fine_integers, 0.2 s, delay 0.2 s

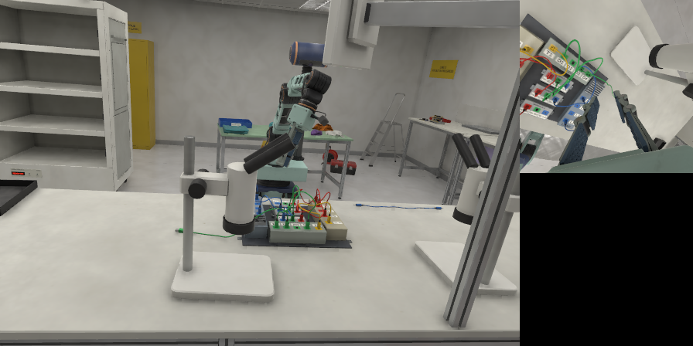R 681 -70 309, 15 -33 -93, 80 -51 31, 36. Base. Camera 1754 -259 606, -95 10 -31, 8 99 8
68056,-7027,30905,24472,12995,-359,3588,0,0,0

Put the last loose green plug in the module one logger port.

67322,-12904,29697,29051,6700,1459,3589,-1,-18,0
